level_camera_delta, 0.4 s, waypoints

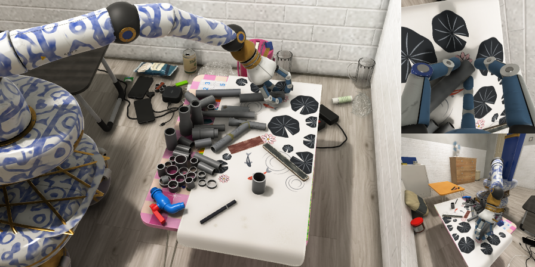R 190 899 1071, 57 82 1, 44 -29 -85, 28, tips 0 -23 146, 17 10 146, -20 12 146. Camera 1236, -4 70 71, 100 6 0

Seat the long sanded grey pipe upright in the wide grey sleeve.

R500485500501500501497t500502499i500500499m502498499
